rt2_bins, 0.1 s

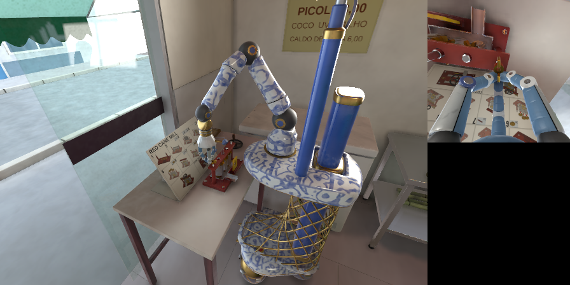R 362 215 169, -3 0 -100, 35 94 -1, 1, tips 0 -9 146, 8 4 146, -6 3 146. Base. Camera -55 913 772, 41 -75 -53, -89 -46 -4

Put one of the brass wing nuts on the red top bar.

0 127 128 125 128 128 128 255 128 128 128 128 128 128 128 128 128 128 128 128
